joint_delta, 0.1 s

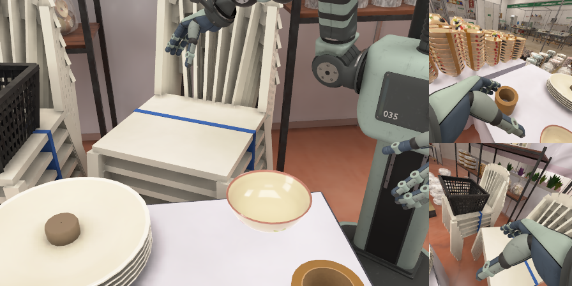R joints 168 1 0 96 66 -38 67, 459 -410 308, 45 -21 -87, -41 -91 0, 81, tips 13 -10 103, 18 89 104, 3 90 105, -11 90 102. L joints 144 40 67 123 53 9 46, 508 71 243, 32 -73 -61, -87 -48 12, 81, tips 13 10 103, 18 -89 104, 3 -89 105, -11 -90 102. Torso joints 521. Camera 1068 170 594, -67 -53 -52, -62 78 0

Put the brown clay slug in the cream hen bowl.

R466534514496442589522500 L499499500500500501500500
